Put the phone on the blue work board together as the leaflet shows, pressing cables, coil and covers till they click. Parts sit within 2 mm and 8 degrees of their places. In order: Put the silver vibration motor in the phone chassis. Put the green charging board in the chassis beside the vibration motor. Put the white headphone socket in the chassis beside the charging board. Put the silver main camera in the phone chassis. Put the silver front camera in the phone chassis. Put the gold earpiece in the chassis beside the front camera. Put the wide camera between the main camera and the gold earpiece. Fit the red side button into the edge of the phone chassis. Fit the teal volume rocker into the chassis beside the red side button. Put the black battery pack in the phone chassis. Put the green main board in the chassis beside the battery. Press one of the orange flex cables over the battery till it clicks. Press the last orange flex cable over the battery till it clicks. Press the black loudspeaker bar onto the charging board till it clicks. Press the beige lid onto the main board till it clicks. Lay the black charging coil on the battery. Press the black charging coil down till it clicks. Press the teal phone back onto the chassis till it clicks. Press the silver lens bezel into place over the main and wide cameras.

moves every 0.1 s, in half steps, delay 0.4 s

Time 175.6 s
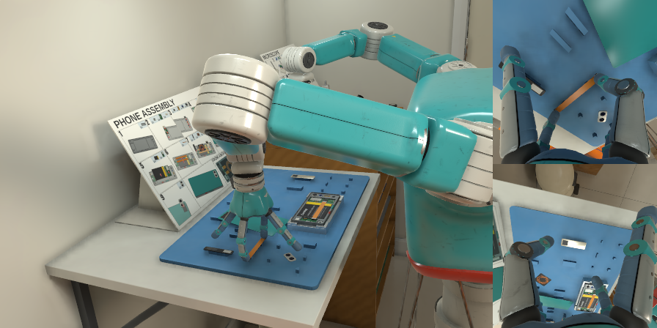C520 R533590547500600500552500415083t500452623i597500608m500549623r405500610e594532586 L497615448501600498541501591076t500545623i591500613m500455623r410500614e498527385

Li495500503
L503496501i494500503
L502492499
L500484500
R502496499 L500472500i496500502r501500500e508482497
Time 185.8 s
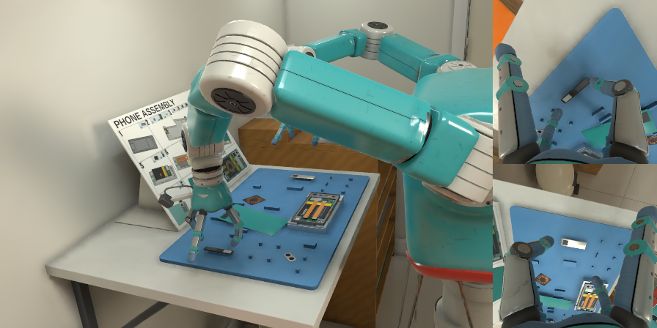C520 R533590547500600500552500415083t500452623i597500608m500549623r405500610e594532586 L478611449501600499409501541062t500538623i595500610m500463623r408500612e501519392

hold
L502502499
L502506499
L502508499
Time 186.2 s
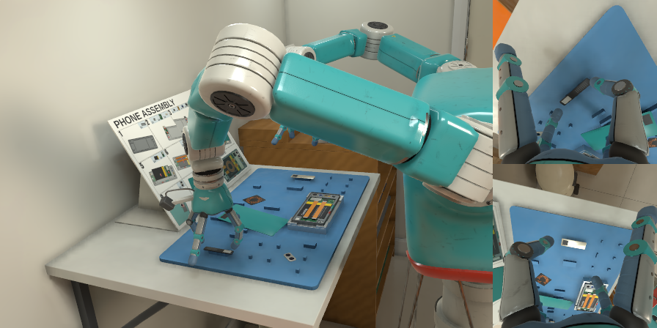C520 R533590547500600500552500415083t500452623i597500608m500549623r405500610e594532586 L478612449501600499409501542062t500538623i595500610m500463623r408500612e501520392

L502506499
L502504499
L502502499
hold
hold
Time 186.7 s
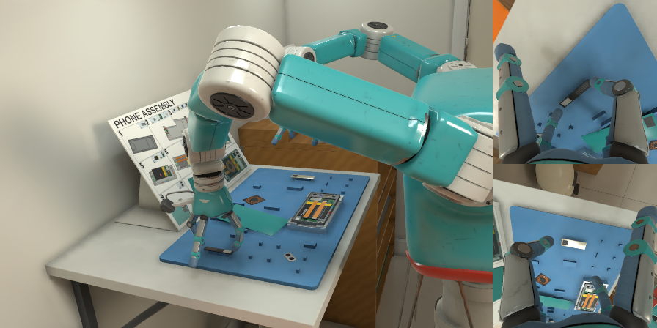C520 R533590547500600500552500415083t500452623i597500608m500549623r405500610e594532586 L478614449501600499409501542062t500538623i595500610m500463623r408500612e501521392

hold
Lt500492500m500508500
Lt500488500m500512500
Lt500488500
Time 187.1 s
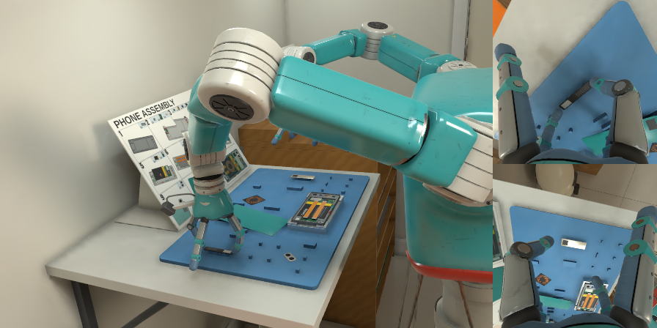C520 R533590547500600500552500415083t500452623i597500608m500549623r405500610e594532586 L478615449501600499409501542062t500538623i595500610m500463623r408500612e500521393

Lt500499500m500502500
Lt500497498i500500499m500507498r497500498
Lt500494497i497500503m500511496r501500501
Li494500505r504500503
Li494500505m500510497r506500505
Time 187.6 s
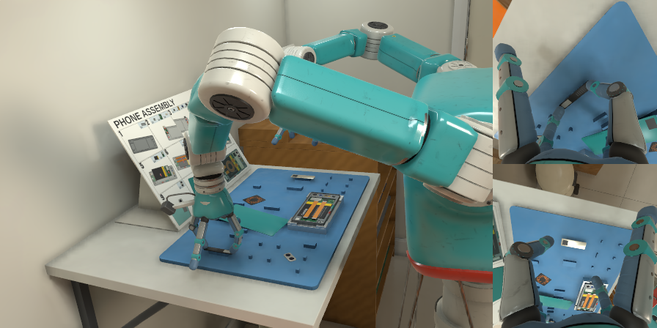C520 R533590547500600500552500415083t500452623i597500608m500549623r405500610e594532586 L478614449501600499409501542050t500531624i595500610m500467624r408500612e500521393

Li494500504r506500504
Lr505500504
Li497500502r504500503
Li495500503r505500503
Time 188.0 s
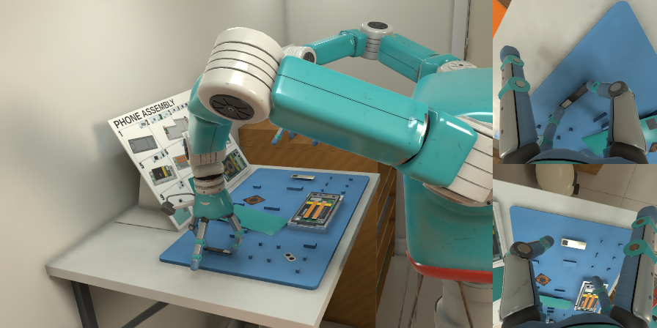C520 R533590547500600500552500415083t500452623i597500608m500549623r405500610e594532586 L478614449501600499409501541051t500532623i591500613m500468623r409500613e500521393

Li495500503r502500501
L500492500
L500484500i497500502r502500501
L503472501
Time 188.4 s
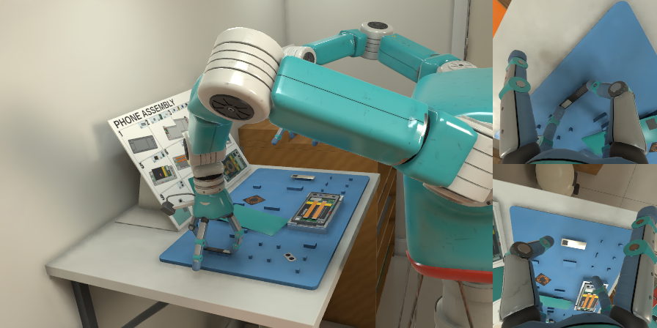C520 R533590547500600500552500415083t500452623i597500608m500549623r405500610e594532586 L478614449501600499409501541051t500532623i586500617m500468623r414500617e500521393

L506462501i498500501r504500502
L521460506i500500499
L543464515
L569472524i499500500r503500501
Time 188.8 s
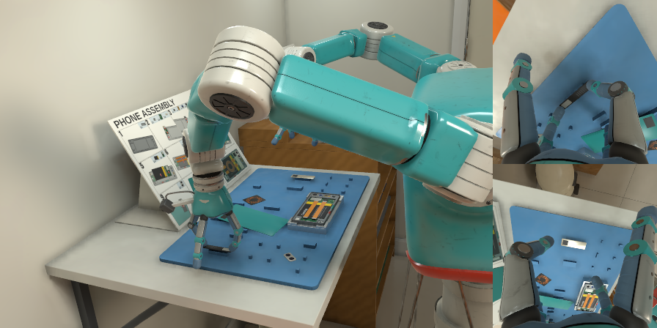C520 R533590547500600500552500415083t500452623i597500608m500549623r405500610e594532586 L478613449501600499409501541051t500532623i581500620m500468623r417500619e501521392

L590480534i496500502
L602486538
L605492539r502500501e528466549
L604498537
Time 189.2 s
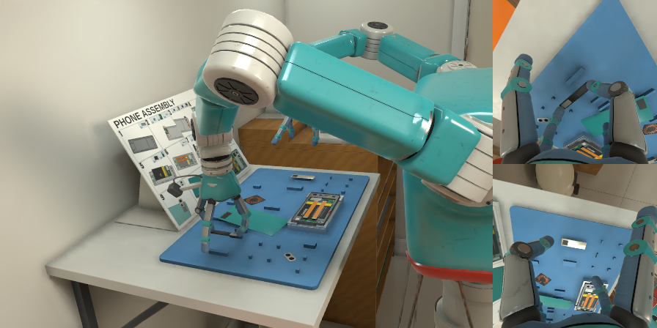C520 R533590547500600500552500415083t500452623i597500608m500549623r405500610e594532586 L484605451501600500409501541051t500532623i580500620m500468623r421500620e503516392

L604502537
L595506535
L579508529
L557512520
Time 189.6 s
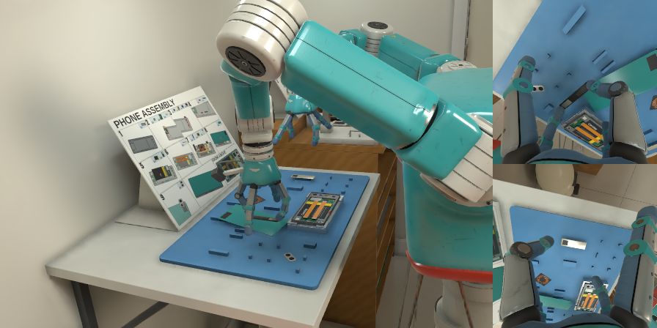C520 R533590547500600500552500415083t500452623i597500608m500549623r405500610e594532586 L505603460500600499409500541051t500532623i576500622m500468623r424500621e508509399

L534516511
L518516505
L508512502
L502506499
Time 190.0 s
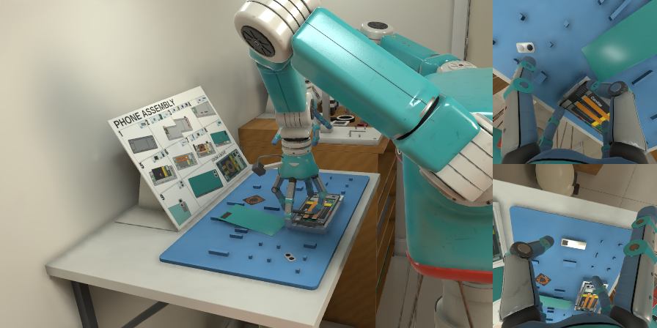C520 R533590547500600500552500415083t500452623i597500608m500549623r405500610e594532586 L523605467500600499409500541051t500532623i576500622m500468623r424500622e514505412

L500504500
hold
L502498499
hold
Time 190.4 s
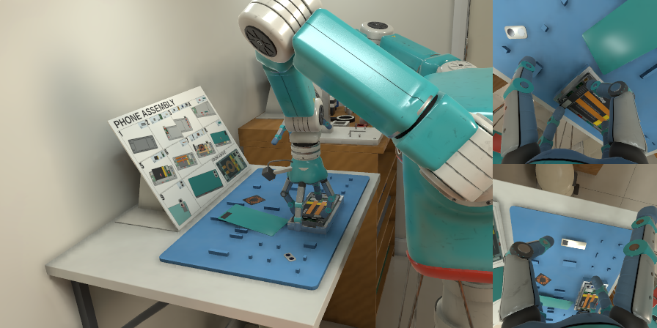C520 R533590547500600500552500415083t500452623i597500608m500549623r405500610e594532586 L526609469500600500409500541051t500532623i576500622m500468623r424500622e515506417

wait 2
L500500500t500495498m500509497r499500500
L500504500t500495499i502500499m500507498r498500499
L502504499t500496499i504500498r496500498
L502502499i505500497m500506498r496500498
L502502499t500496499i505500497m500505499r495500497
